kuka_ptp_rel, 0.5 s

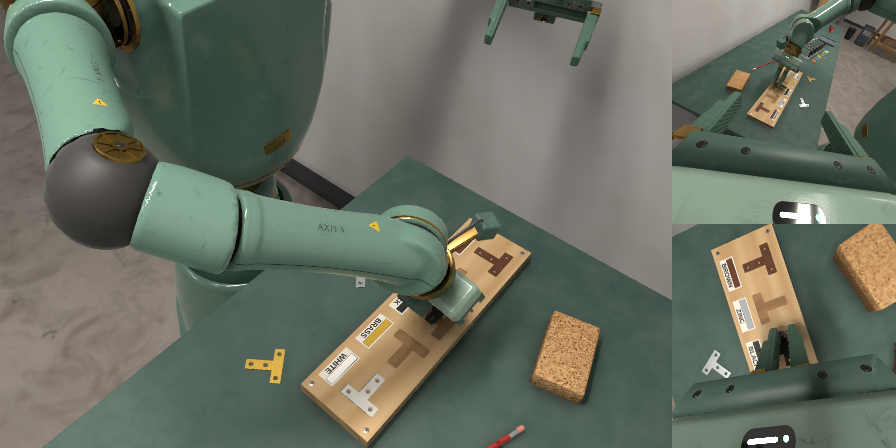R joints 102 28 -118 88 -77 42 -49, 541 -53 57, 7 50 -86, 99 -12 1, 13. L joints 25 63 0 119 -84 78 -64, 444 235 271, 26 -88 -40, -95 -30 3, 110. Torso joints 286. Camera 719 -481 676, -45 50 -74, 74 67 0

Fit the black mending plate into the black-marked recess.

R: PTP_REL {A1 -3.61, A2 -1.51, A3 3.11, A4 -7.54, A5 4.06, A6 6.80, A7 -16.53}
R: GRIP(8.1)
